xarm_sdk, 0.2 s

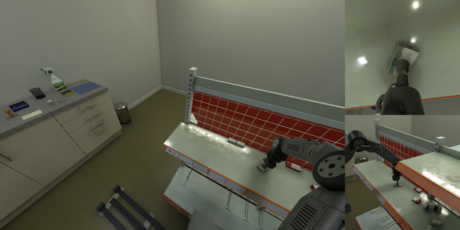R 577 -84 14, 0 0 -100, -1 -100 0, 0. Base. Camera 12 197 679, 66 40 -63, 52 -85 0
arm.set_servo_cartesian([577.0, -84.3, 13.6, 180.0, 0.1, -0.6])
arm.set_gripper_position(0)
base.move(0.0, 0.0, 0.0)

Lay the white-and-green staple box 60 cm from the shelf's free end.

arm.set_servo_cartesian([577.0, -84.3, 11.8, 180.0, 0.1, -0.6])
arm.set_gripper_position(850)
base.move(0.0, -0.2, 0.0)
